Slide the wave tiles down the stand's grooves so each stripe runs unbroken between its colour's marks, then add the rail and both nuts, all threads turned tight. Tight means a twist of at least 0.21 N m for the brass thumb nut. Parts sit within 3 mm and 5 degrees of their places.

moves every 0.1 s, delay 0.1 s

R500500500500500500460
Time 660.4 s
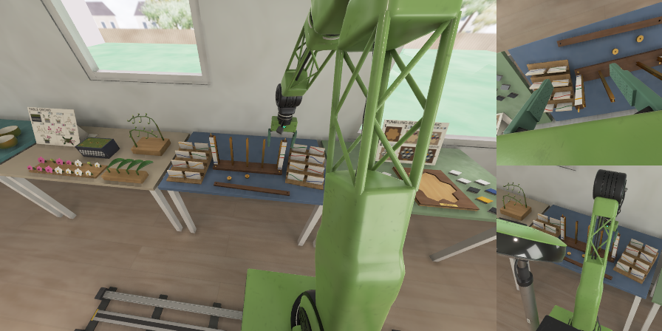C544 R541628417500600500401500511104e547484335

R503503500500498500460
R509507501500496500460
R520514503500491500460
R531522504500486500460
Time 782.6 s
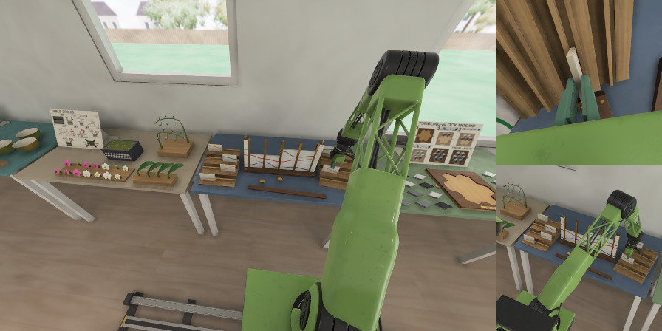C544 R638697444500600500476500403010e611539384

R500477499
R499470499
R493461494
R486457489
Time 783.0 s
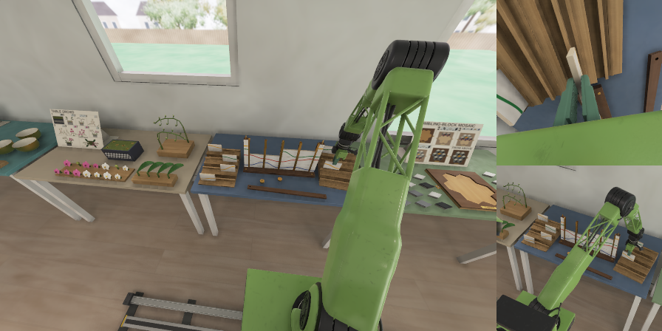C544 R638686444500600500476500403010e610533380

R479455486
R474457486
R470460489499499500500
R466461493499498500500
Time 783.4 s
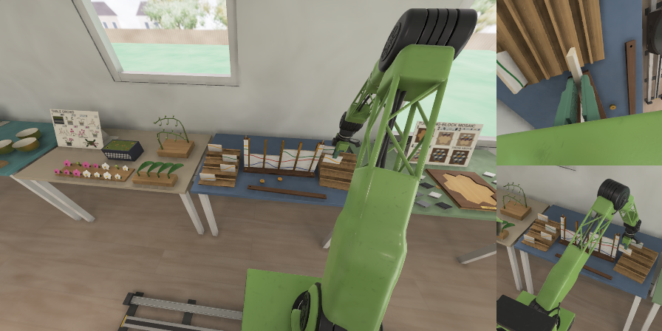C544 R628667438500600501476501403010e601517370

R464463499500498500500
R462464501500497501500
R461467506500497501500
R460468509500497500500
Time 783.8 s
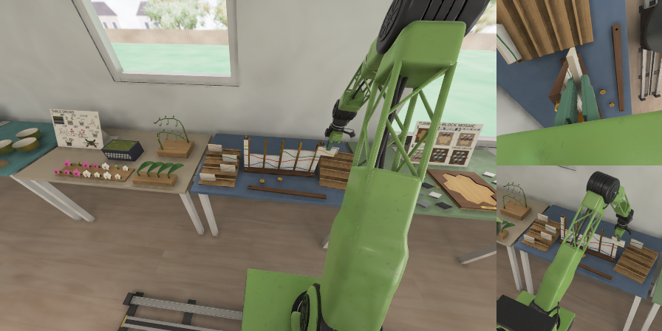C544 R612651438500600500480500402010e589506362

R459469512500497500500
R459470513499497500500
R459473515499497500500
R457475517500497501500
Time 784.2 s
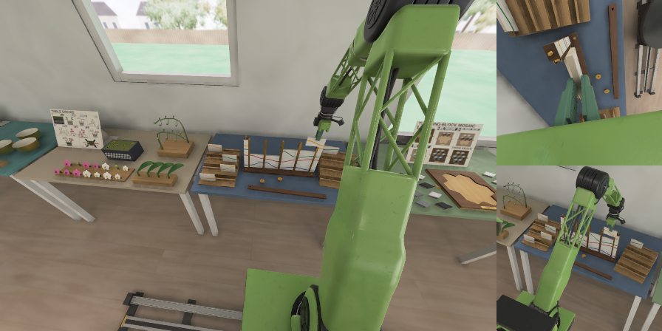C544 R595638443501600500484500401010e577500357

R456481518500497501500
R456489520500497500500
R459503519
R465514516
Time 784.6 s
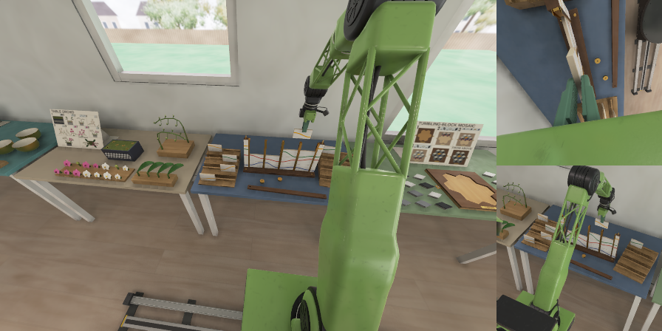C544 R576631451501600500489500401010e566499358

R479518510
R492514504
R499507500
R500503500
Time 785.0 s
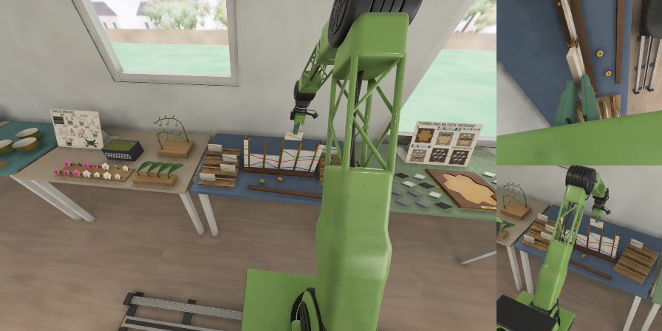C544 R568638454500600500489500401010e561503363

R500500500
hold
hold
hold
R499503500500499500500
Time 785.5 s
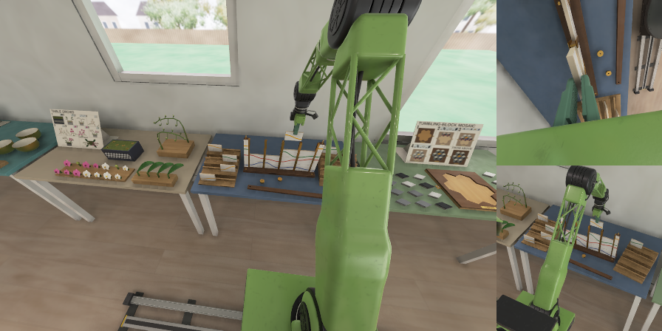C544 R568638454500600500489500401010e561503364

R499507500
R500510500499500500500
R500511500
R500517500
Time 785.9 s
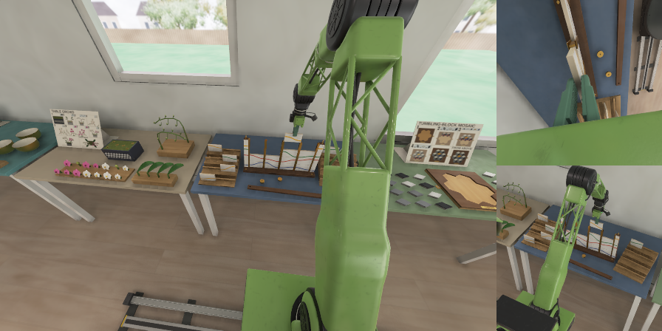C544 R568642454500600499489499401010e561504365

R500523499
R500527500
R500526500
R500518500
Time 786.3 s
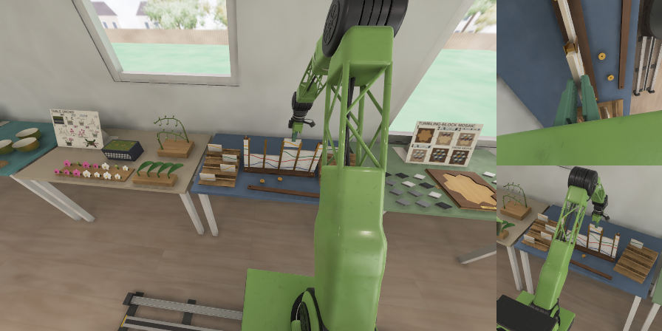C544 R568652454500600499489499401010e561509370

R500511500500500500518
R500504500
hold
R500500500
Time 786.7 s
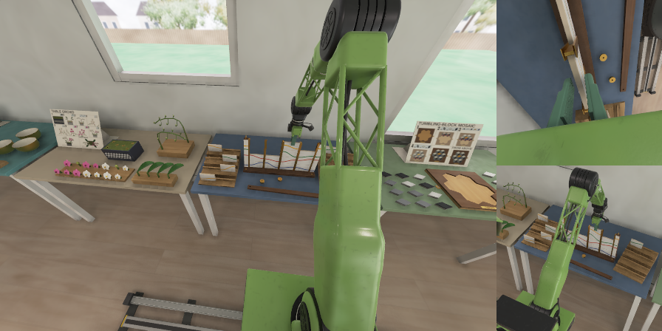C544 R568656454500600499489499401026e562511373

hold
hold
R500494500
R501486500
R504478501
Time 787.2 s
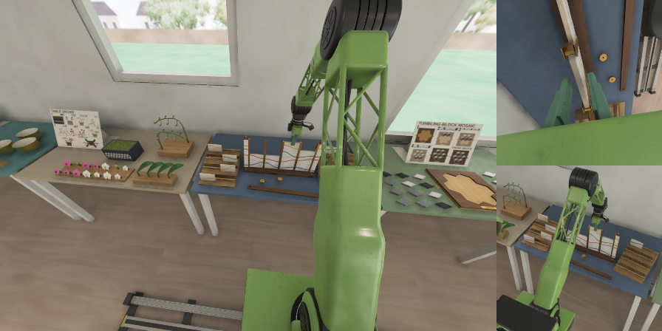C544 R568654454500600499489499401028e562511372

R511475503
R525477509
R539481513500501500500
R548492516500502500500
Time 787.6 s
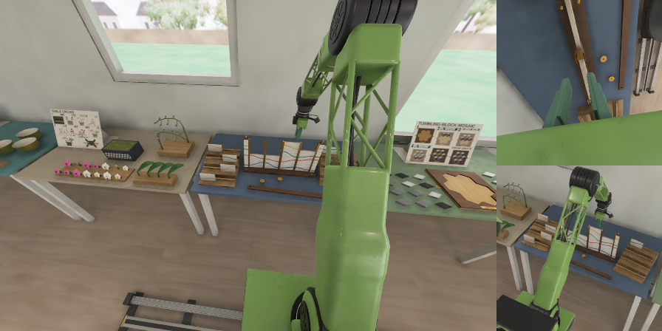C544 R575644457500600499489499401028e564508369

R550502516501503500500
R550510517501503500500
R550513516500503500500
R549515516500504500500
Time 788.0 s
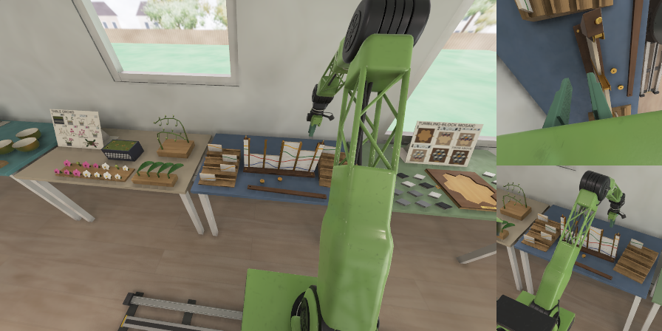C544 R597645464500600500485500401028e576512372

R549517516501504500500
R548518516501503500500
R548520516500503499500
R547522516500503499500
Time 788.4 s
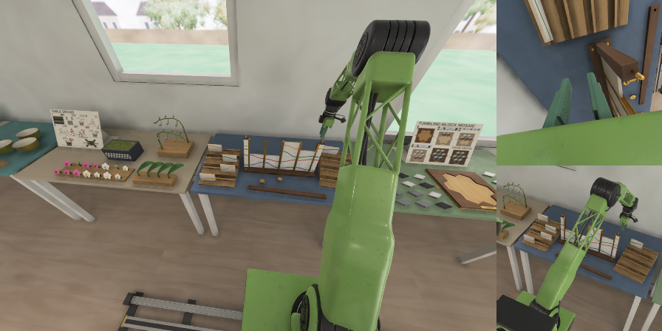C544 R618653471499600500480500402028e589523379

R545523515501502500500
R544526514501502500500
R541530514
R536534512
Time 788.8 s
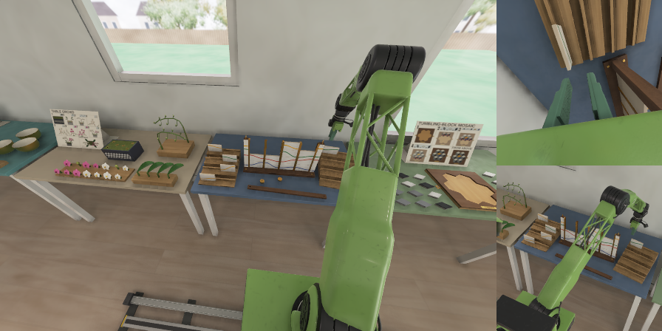C544 R638663477499600500476500403028e602536386

R528534509
R516528505
R506519502
R500509500
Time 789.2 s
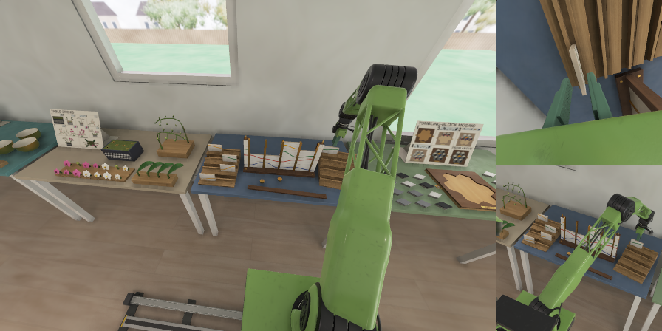C544 R648677481499600500476500403028e610549392

R500503500
hold
hold
R500505500
R500510501
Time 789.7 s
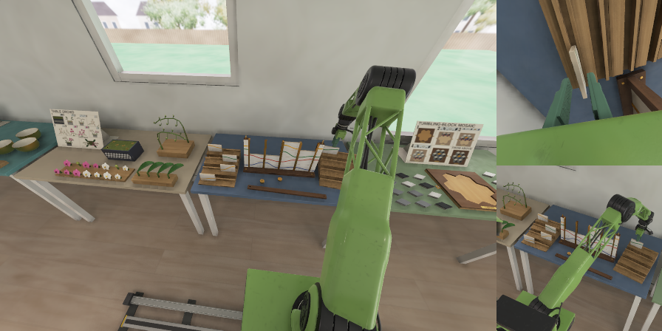C544 R648678481500600500476500403028e611550392

R500515501
R499516500
R500513500
R500508501
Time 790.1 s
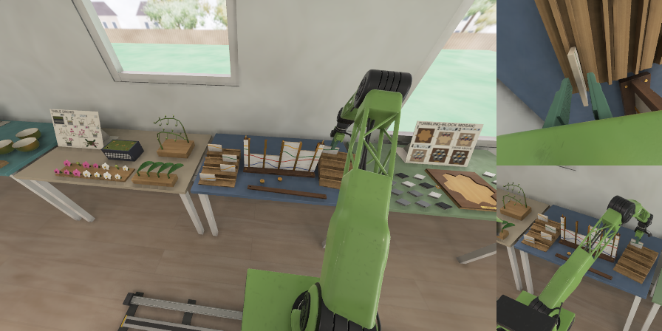C544 R648685481500600500476500403028e611553394

hold
hold
R500500499500501500479
hold
